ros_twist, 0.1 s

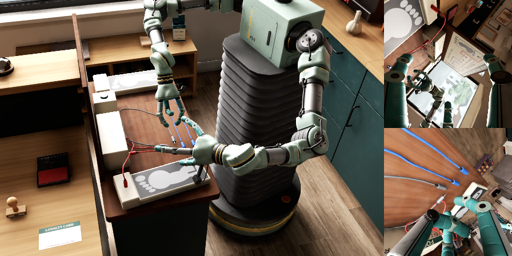R 522 43 80, 15 55 -82, 14 81 57, 33, tips 0 28 102, 19 11 146, -20 11 147. L 630 285 231, 44 -85 -28, 86 30 42, 142, tips 0 82 147, 71 -41 147, -71 -41 147. Base. Camera 1048 1058 1122, -38 -62 -68, -87 50 3

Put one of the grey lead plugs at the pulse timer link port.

right_twist: {linear: {x: -0.001, y: -0.002, z: -0.007}, angular: {x: 0.01, y: 0.01, z: -0.02}}
right_gripper: {position: 0.033}
right_thumb: {thumb_x: 0.000, thumb_y: 0.000, thumb_z: 0.000}
right_index: {index_x: 0.000, index_y: 0.000, index_z: 0.000}
right_middle: {middle_x: 0.000, middle_y: 0.000, middle_z: 0.000}
left_twist: {linear: {x: 0.000, y: 0.000, z: 0.000}, angular: {x: 0.00, y: 0.00, z: 0.00}}
left_gripper: {position: 0.142}
left_thumb: {thumb_x: 0.000, thumb_y: 0.000, thumb_z: 0.000}
left_index: {index_x: 0.000, index_y: 0.000, index_z: 0.000}
left_middle: {middle_x: 0.000, middle_y: 0.000, middle_z: 0.000}
cmd_vel: {linear: {x: 0.000, y: 0.000}, angular: {z: 0.00}}
